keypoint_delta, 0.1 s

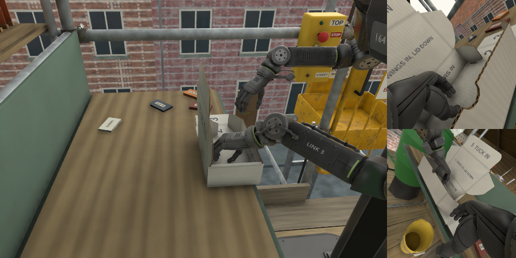R 211 480 857, -10 99 -7, -81 -12 -58, 64, tips 13 1 104, 17 77 105, 3 77 105, -11 78 102, -24 79 90. L 99 522 632, -22 97 9, 91 24 -34, 24, tips 12 -22 104, 18 -59 105, 3 -59 105, -10 -59 102, -23 -61 91. Base. Camera 559, 1 56 83, 100 -1 0

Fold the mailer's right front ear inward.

R498500501505501502498500497t500500500i500500500m500500500r500500500 L499506500505502497494498501t503506501i500500500m500501500l500501500 B500500500
